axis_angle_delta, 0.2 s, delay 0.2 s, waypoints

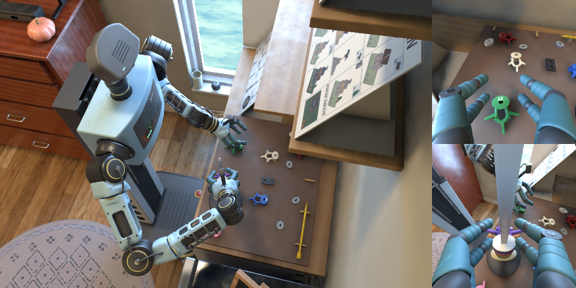R 368 -77 994, -34 74 -59, 91 42 1, 34, tips 19 -25 131, 19 25 131, -19 27 131, -19 -27 131. L 381 170 865, 74 13 -66, 18 -98 1, 50, tips 19 33 131, 19 -33 131, -19 -33 131, -19 33 131. Base. Camera 589 -631 2257, -19 47 -87, 97 24 -8

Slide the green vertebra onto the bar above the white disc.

right position: 0.0 0.1 0.0; rotation: -0.91 -0.26 -0.32 0.1; gripper: 3.3; thumb: 0.0 0.0 0.0; index: 0.0 0.0 0.0; middle: 0.0 -3.9 -1.8; ring: 0.0 3.9 -1.8
left position: -0.2 0.7 0.1; rotation: 0.23 -0.14 0.96 2.6; index: 0.0 0.0 0.0; middle: 0.0 0.0 0.0; ring: 0.0 0.0 0.0
base: 0.0 0.0 0.0
